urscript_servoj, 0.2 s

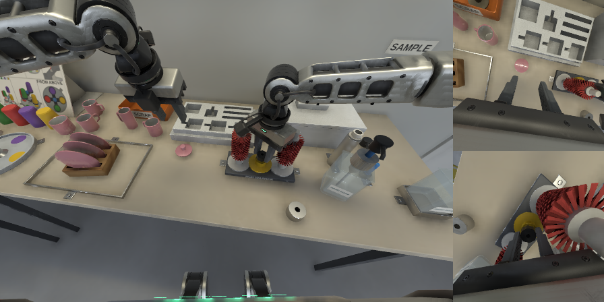R joints 95 34 -104 107 -89 78 -58, 414 -111 68, 0 0 -100, 77 64 0, 30. L joints 99 43 -87 116 -96 85 64, 443 127 186, 30 -8 -95, -16 -99 3, 44. Torso joints 416. Base. Head -1 50. Camera 117 -1 435, 64 -1 -76, -2 -100 0
servoj([1.6530, 0.5964, -1.8144, 1.8595, -1.5615, 1.3599, -1.0121]) # right
rq_move(186) # right
servoj([1.7217, 0.7541, -1.5231, 2.0184, -1.6739, 1.4915, 1.1212]) # left
rq_move(154) # left
set_torso([0.416])
set_base([0.000, 0.000, 0.0000])
set_head([-0.0167, 0.8708])

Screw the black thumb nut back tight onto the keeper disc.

servoj([1.6462, 0.5974, -1.8063, 1.8592, -1.5660, 1.3660, -0.5788]) # right
rq_move(203) # right
set_base([0.000, 0.000, -0.0001])
